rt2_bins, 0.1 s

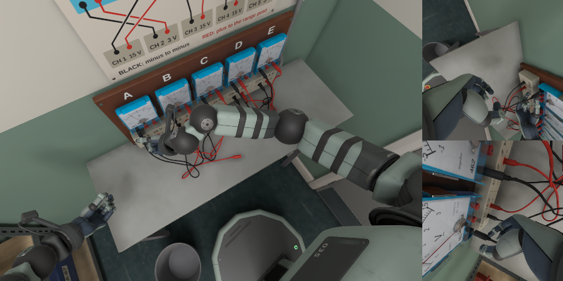R 616 84 140, 74 64 -22, -5 -27 -96, 12, tips 13 22 104, 13 56 106, 6 36 62, -8 34 55. L 537 235 168, 28 -96 -5, -3 -6 100, 11, tips 14 -23 90, 14 -56 92, 5 -36 62, -9 -34 55. Base. Camera 290 88 762, 29 -24 -93, -66 -75 -1

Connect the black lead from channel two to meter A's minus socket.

0 128 128 128 128 128 128 221 128 130 128 128 126 128 128 128 128 128 128 128 128 128 128 128 128 128 220 128 128 128 128 128 128 128 128 128 128 128 128 128 128 128
